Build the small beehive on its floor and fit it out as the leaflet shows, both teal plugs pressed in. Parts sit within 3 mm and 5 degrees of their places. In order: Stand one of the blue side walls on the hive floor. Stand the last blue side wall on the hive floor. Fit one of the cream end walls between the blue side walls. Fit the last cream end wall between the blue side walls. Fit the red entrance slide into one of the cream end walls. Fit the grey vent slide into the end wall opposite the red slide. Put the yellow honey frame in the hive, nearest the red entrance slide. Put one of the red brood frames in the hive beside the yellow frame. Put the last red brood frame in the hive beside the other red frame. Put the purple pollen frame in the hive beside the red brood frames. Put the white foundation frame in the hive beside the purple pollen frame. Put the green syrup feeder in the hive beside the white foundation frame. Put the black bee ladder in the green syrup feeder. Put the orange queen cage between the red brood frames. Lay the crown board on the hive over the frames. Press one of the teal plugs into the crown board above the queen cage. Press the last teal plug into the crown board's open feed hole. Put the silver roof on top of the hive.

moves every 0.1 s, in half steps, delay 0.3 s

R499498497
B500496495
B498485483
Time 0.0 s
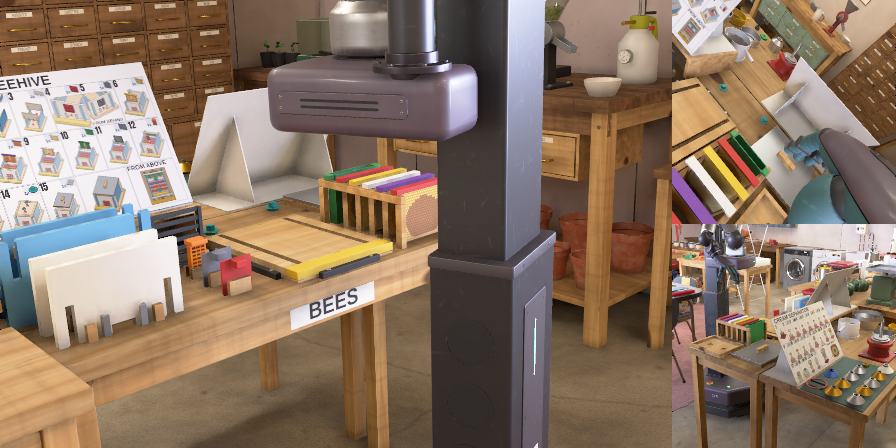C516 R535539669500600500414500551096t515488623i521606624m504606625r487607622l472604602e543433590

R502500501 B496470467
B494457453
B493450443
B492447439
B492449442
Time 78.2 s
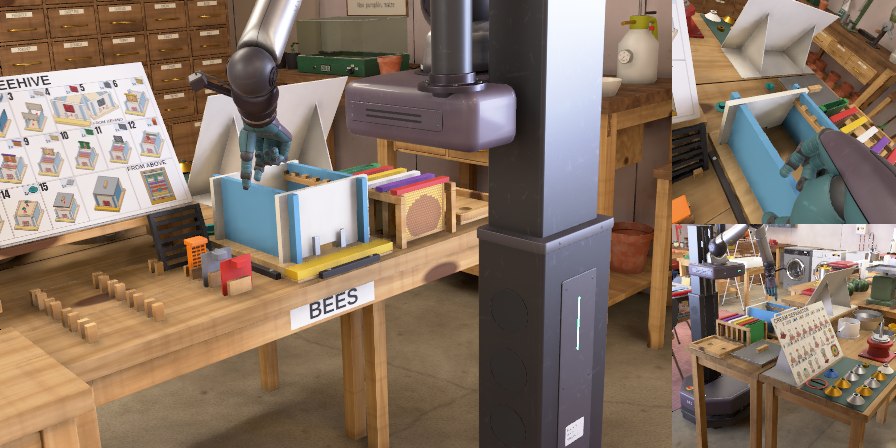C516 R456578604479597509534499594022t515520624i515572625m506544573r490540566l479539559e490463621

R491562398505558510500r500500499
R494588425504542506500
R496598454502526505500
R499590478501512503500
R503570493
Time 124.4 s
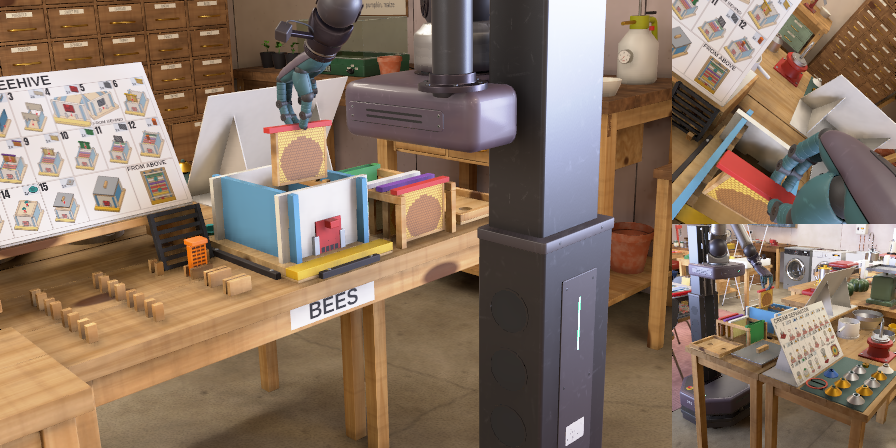C516 R477558630500600501434499575013t514532624i524560625m506560624r490542556l478542551e539428609

R503580497e470586608
R503594497e466604613
R503592497e467606601
R503580497e473596579
R503562497e479576556
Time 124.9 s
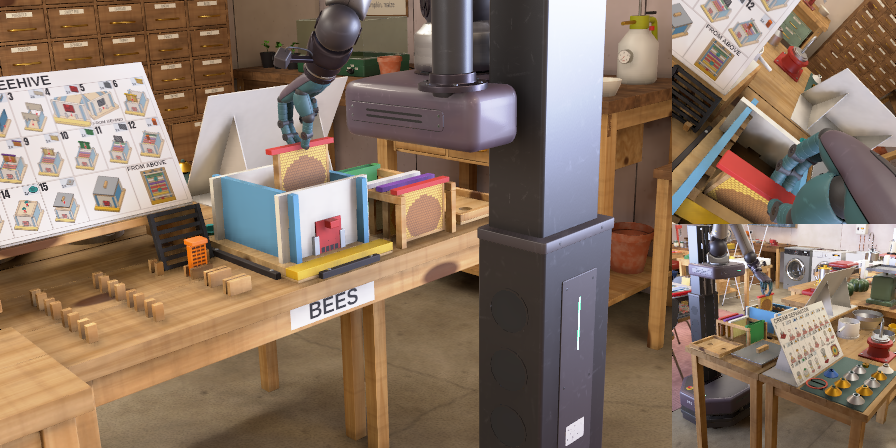C516 R478570630502600505434498575013t514532624i524560625m506560624r490542556l478542551e533441627

R503548497e483560539
R503540497e487548529
R503532497e489540524
R503520497t502516495m499492496r500501500e494528515
hold
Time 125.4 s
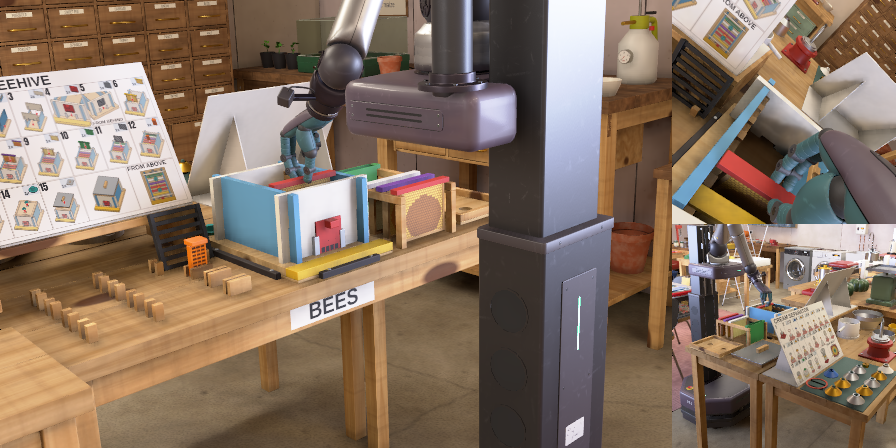C516 R478584629502600505434497575013t514532624i524560625m506560624r490542556l478542551e529457639

R501502498
hold
hold
Rt501508498i499496499m500496499
R502496501t501500500i500500501m500499500
R499494502t500498500i500502500m500502500
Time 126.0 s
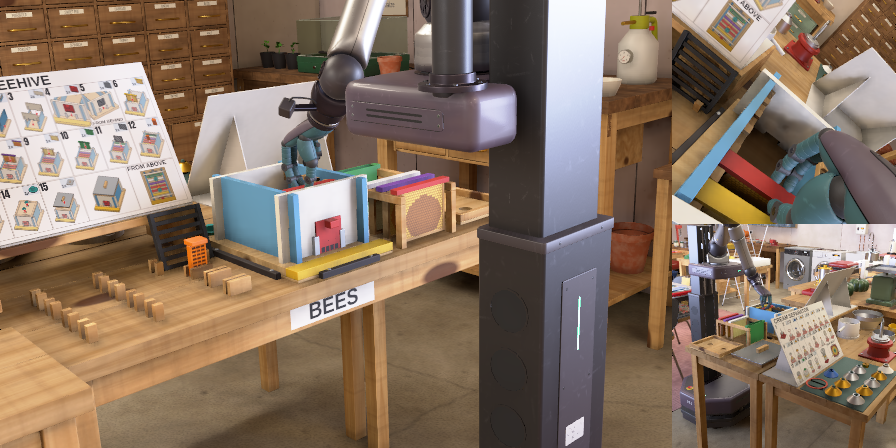C516 R478587629502600505434497575013t515532624i524560625m506560624r490543556l478542551e528460641

R499496504t500496500i500504500m500504500
R497496503t500494500i500509499m500508500r500499502l500499501
R500492504t500494500r500500504l501497503
R512470507t500497500r500499503l500499504
R533448510r500498506l500499503
R569448521497500501500l500501504
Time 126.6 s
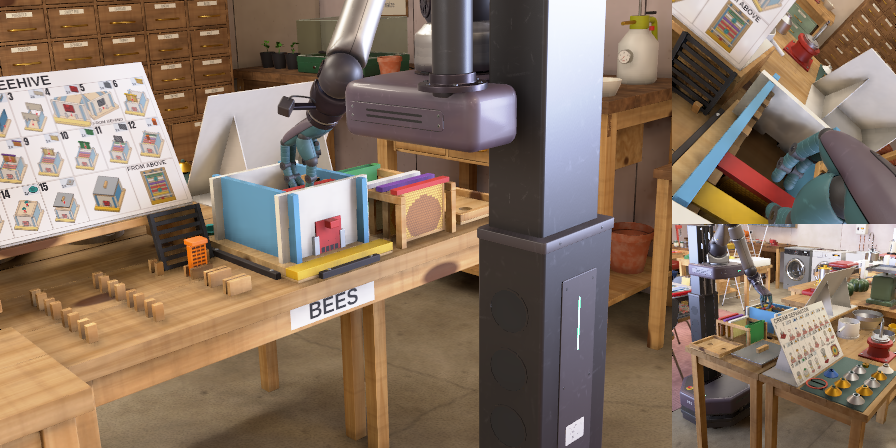C516 R477586630502600505434497575026t515526624i524567625m506566625r490542557l478541551e528459640

R606464531m501501501r500499505l501499504e618448469
R630482540496500500500t500501500r500500502l501499504e644466475
R640490542r500500502e654478470
R640492542496500500500
R640494542
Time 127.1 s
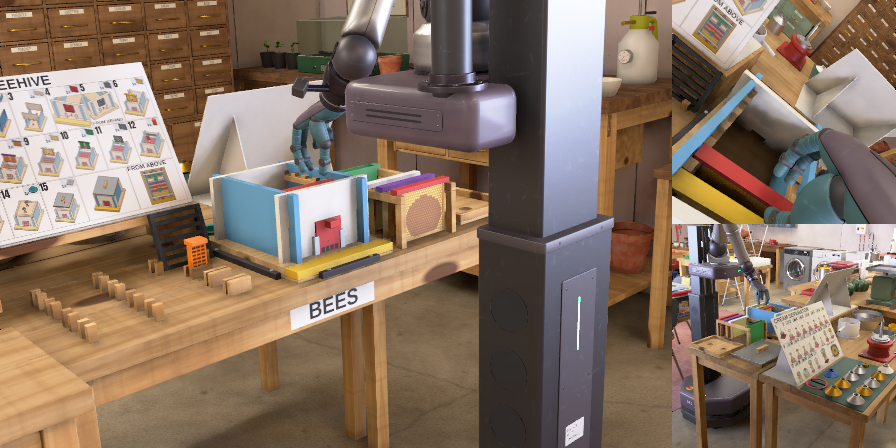C516 R489578634501600504434498575031t514524624i524570625m506569625r490540565l479539558e545448634

R640496542497500503500
R638502541497500503500
R625526536
R604552530498500499500
R568564519498500499500e581572505
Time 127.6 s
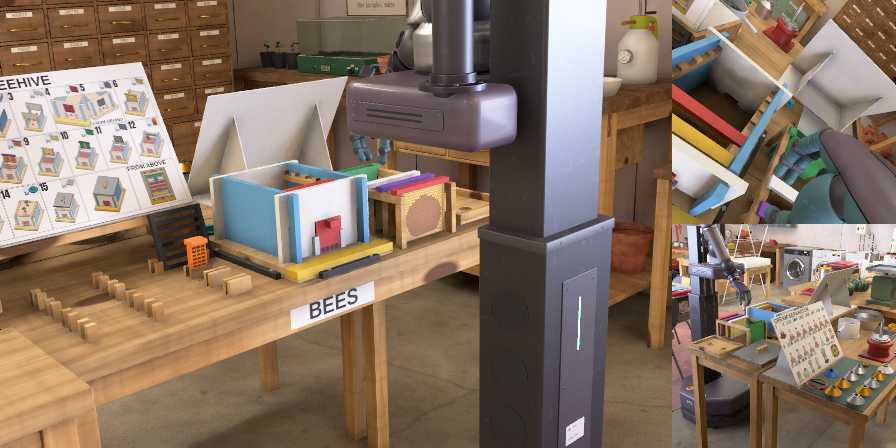C516 R517577643500600501434499575030t515524624i524570625m507570626r490540566l479539560e577446623

R537562510
R515542501
hold
hold
hold
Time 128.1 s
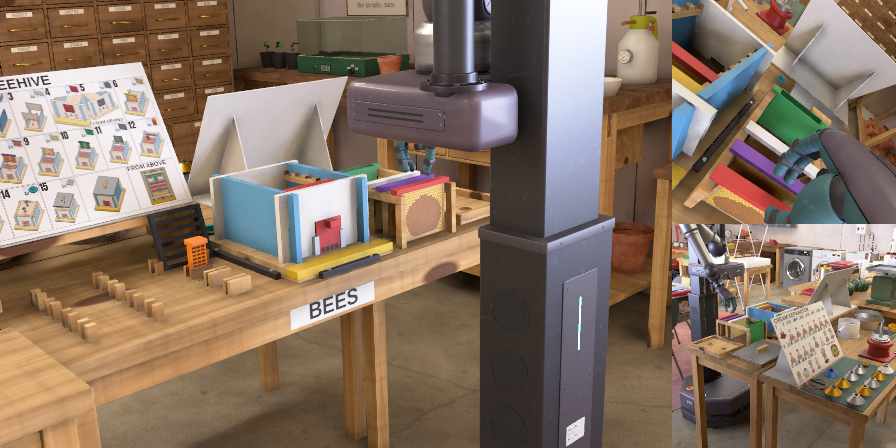C516 R534587648500600500434500575030t515524624i524570625m507570626r490540566l479539560e594458622

hold
hold
hold
R497500501
hold
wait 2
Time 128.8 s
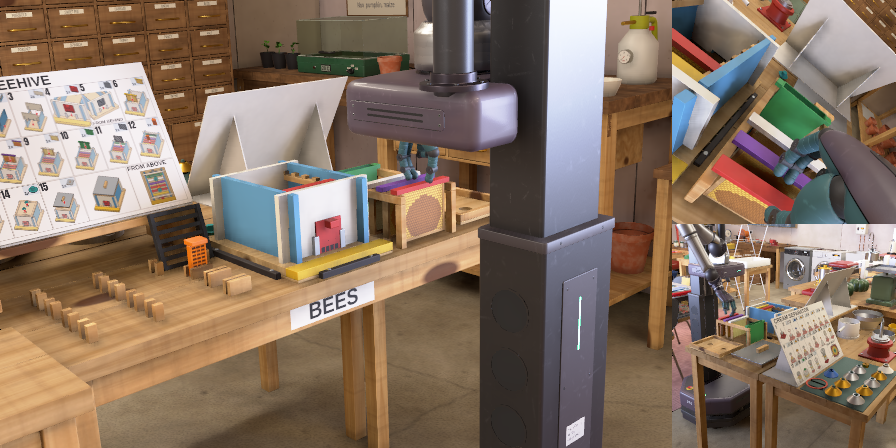C516 R534589648500600500434500575030t515524624i524570625m507570626r490540566l479539560e594459623

hold
R501506498t500505500i500497501m500494500
R500514496500498500500
R500520496t500505500i500496500m500494500
R500518496t500505500i500493500m500494500
R499512497t500504500m500494500
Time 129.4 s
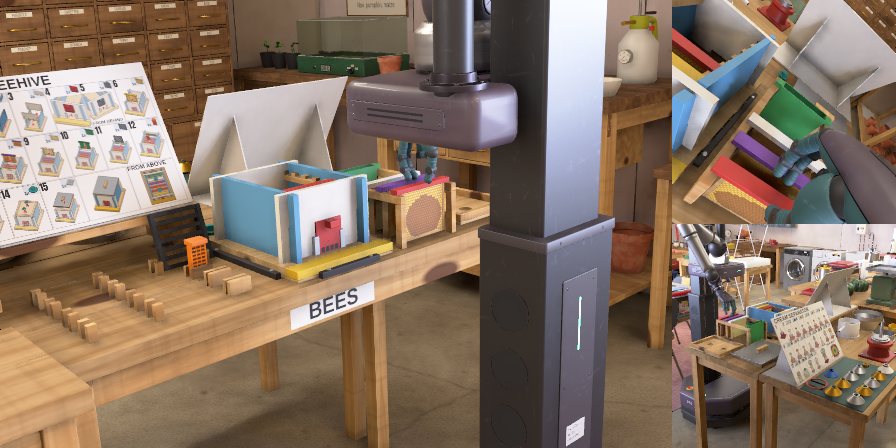C516 R534590648500600500434500575023t515528624i524568626m507565626r490540566l479539560e594460624

Rt500499500i500494500m500494500
Ri500493499m500499499
Rt500502500i500497500m499498499
Rt501511497i499498499m499496498r500500499l500500499
Rt502518495i499496498m499493498r500500497l500500498
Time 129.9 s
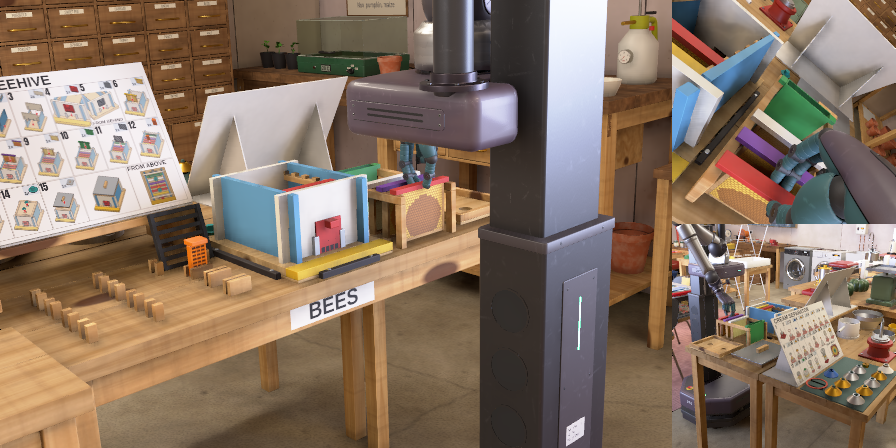C516 R534592648500600500433499575016t515528625i524559626m507559626r490540566l479539560e595462625

Rt502521494i499492497m500491497l501500497
Rt502519494m500491496r500500497
Ri498491497r500500497l501501497
hold
Rr500500497l500500498
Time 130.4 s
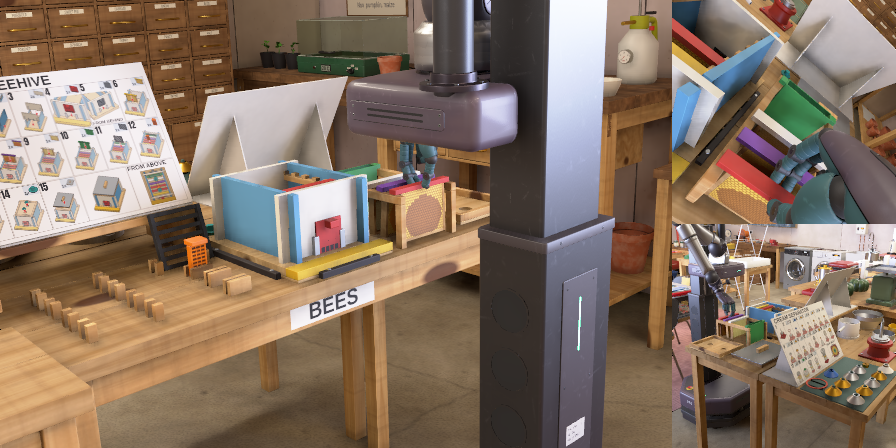C516 R534592648500600501433499575013t515531625i524560626m507559626r491540563l479539557e595462625

Rl500500498
R501496498r499500497l500500498
R501468498
R501432498r500501498l500501498
R499394497
R498370499
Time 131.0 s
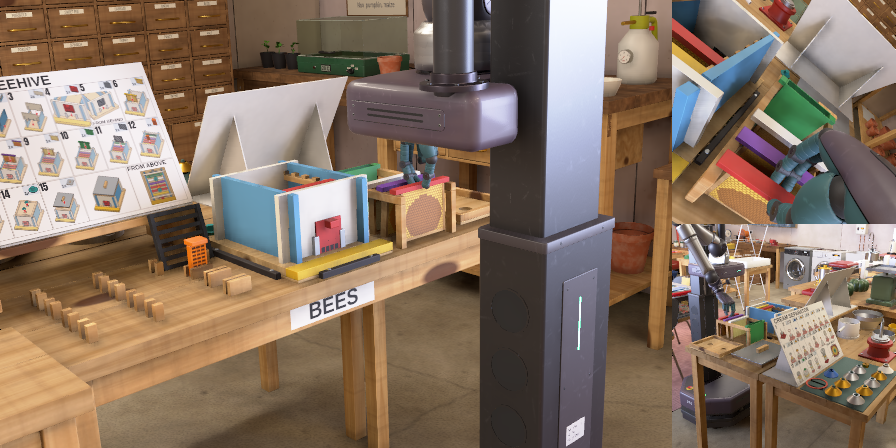C516 R534592648500600500434500575013t515531625i524560626m507559625r490540558l479540553e595461624

R491360501r499501499l500501499
R476366506
R444394520
R409424532t501518494m499491497r500502499
R380450543
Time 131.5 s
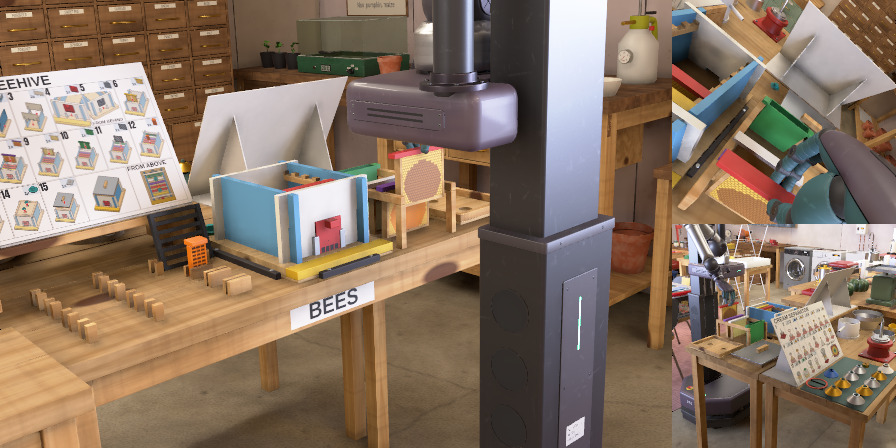C516 R533569649500600500434500575013t515531624i524560626m507559625r490541557l478541551e589439603

R365464542
R360470527
R359470505
R365470478
R373470453
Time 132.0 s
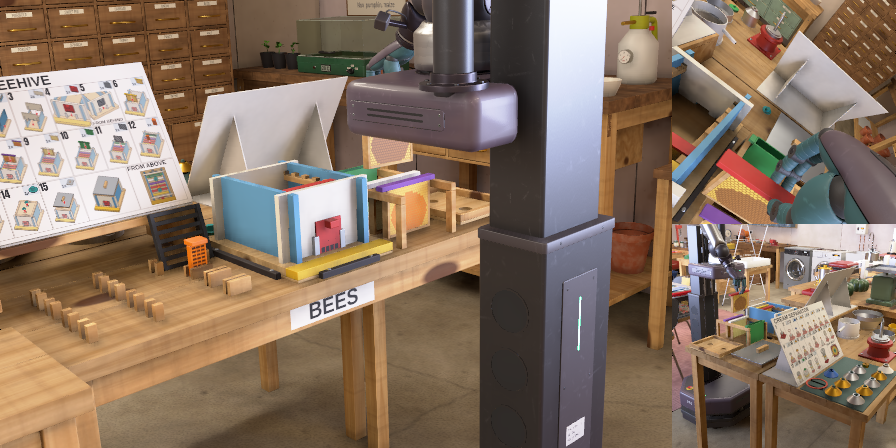C516 R513555655500600499433501575013t515532624i524560626m506559626r490543556l478541551e565429605

R383472431e389474442
R392476417e405478435
R404496415502498501500
R412518420
R437540440
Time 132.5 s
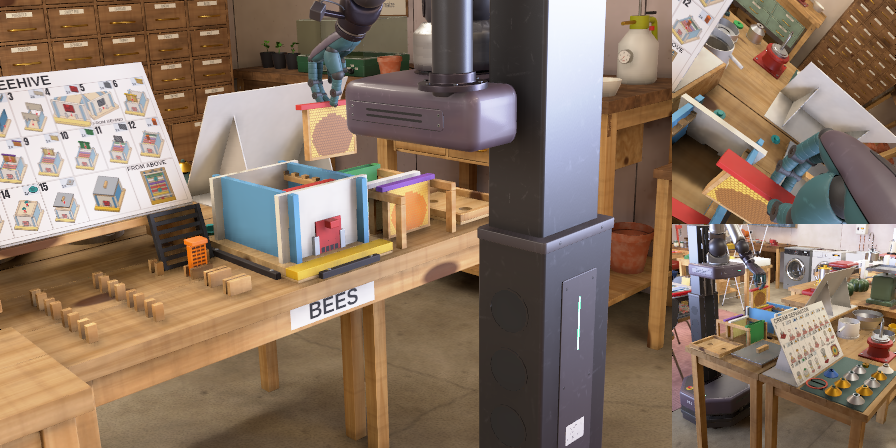C516 R486550649500600500434500575013t515532624i524560626m506559626r490543556l478541551e540423598

R463550463
R487540482
R496522492
hold
hold
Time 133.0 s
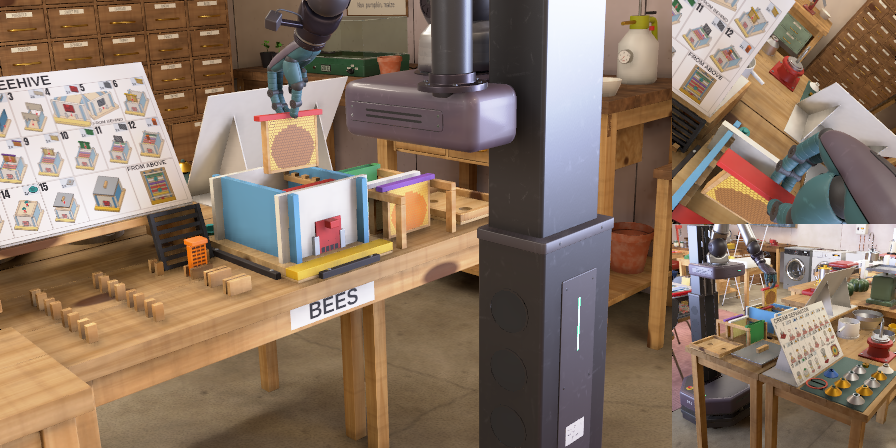C516 R472555636500600501433500574013t515532624i524560626m506559626r490543556l478541551e526425599

hold
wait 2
R504498500
R506498500
hold
hold
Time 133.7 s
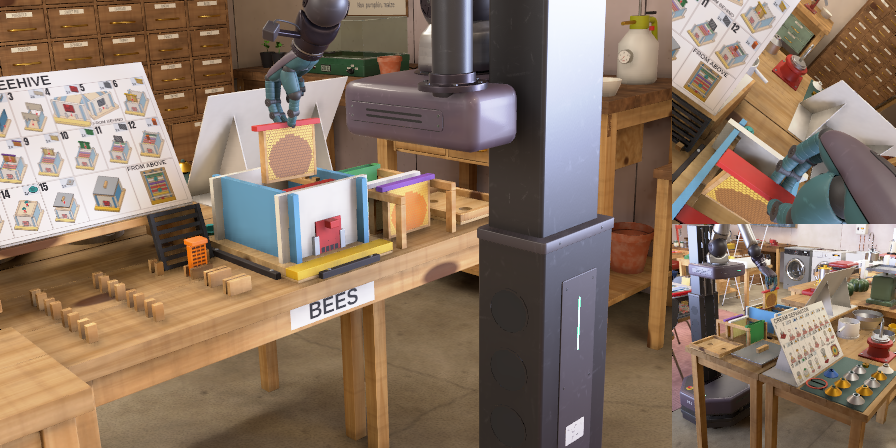C516 R471557636500600501433500574013t515532624i524560626m506559626r490543556l478541551e526426600

hold
R503508499506500500500
R503518497511500500500
R504540495511500500500
R503558497
R503580497e465566594
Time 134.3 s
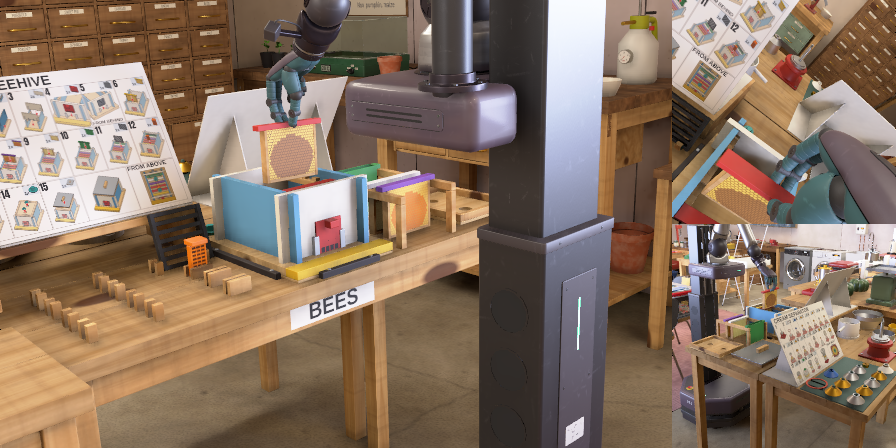C516 R472558636500600502433498574013t515532624i524560626m506559626r490543556l478541551e525427602

R505594498e461582605
R503592497
R503582497
R503564497
R506550496
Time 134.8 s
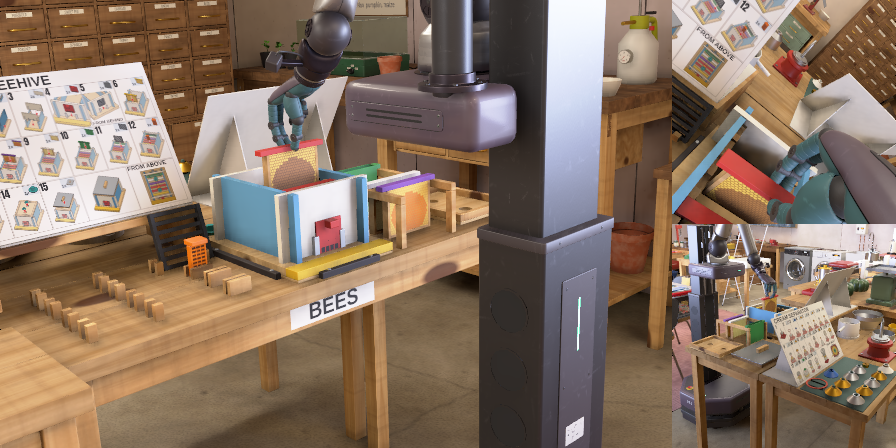C516 R472572636500600506433496574013t515532624i524560626m506559626r490543556l478541551e518439619

R503538497
R503530497
R503520499
hold
hold
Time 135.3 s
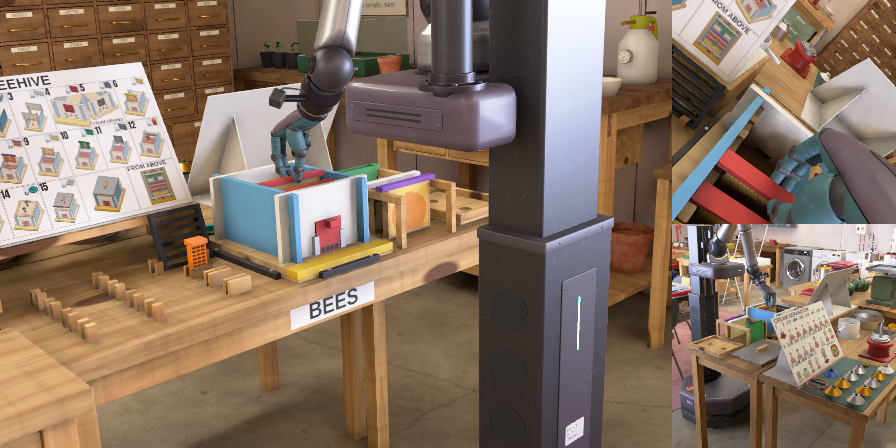C516 R472585635500600506433496574013t515532624i524560626m506559626r490543556l478541551e513450628

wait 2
Rt500509498i499495499m500495498
R500496500t500501500i500499500m500499500
R499494502t500498500i500502500m500502500
R499494504t500496500i500504500m500504500
R499496504t500492499i500510499m500511499r500499502l500499501
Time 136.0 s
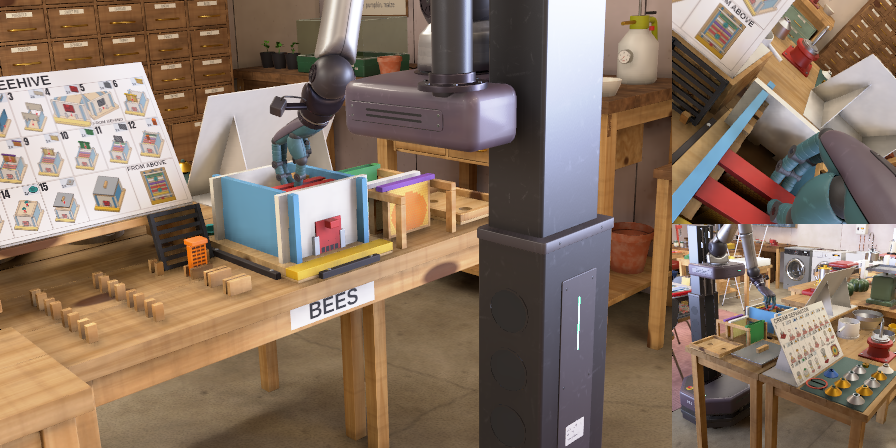C516 R472587635500600506433496574014t514530625i524560626m507560626r490543556l478541551e512452629

R499492504t501492499m500509499r500496503l500498505
R503468503t501496500i500505500r500499505l500499504
R515440506t500497500m500501499r500499504
R546430515499500502500t500499500m500499500l501499504
R580440526497500501500t500502500r500501504l501499504
